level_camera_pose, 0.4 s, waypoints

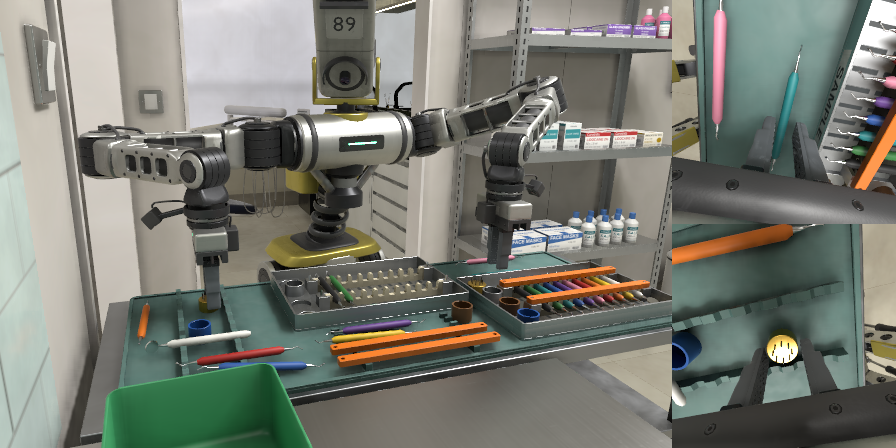R -199 341 793, 0 100 0, -30 0 95, 36. L 308 330 945, -1 100 0, 28 0 -96, 20. Base. Camera 370, 0 27 96, 100 0 0
R450585448500600500470500595036 L577583486499600500528500404020 B500500500

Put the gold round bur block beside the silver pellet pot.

R450586448499600500470500595000
